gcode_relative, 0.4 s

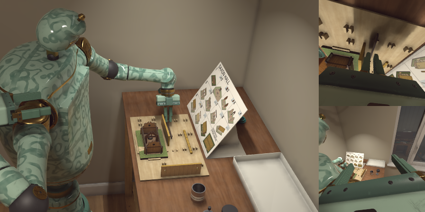R 108 -295 624, 84 53 -8, 53 -82 20, 110. L 410 470 47, 11 -41 -91, 96 26 0, 10. Base. Camera 500 -1187 1276, -7 82 -57, 99 11 5

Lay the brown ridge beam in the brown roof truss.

T2 G91 G1 X-0.3 Y0.0 Z-17.2
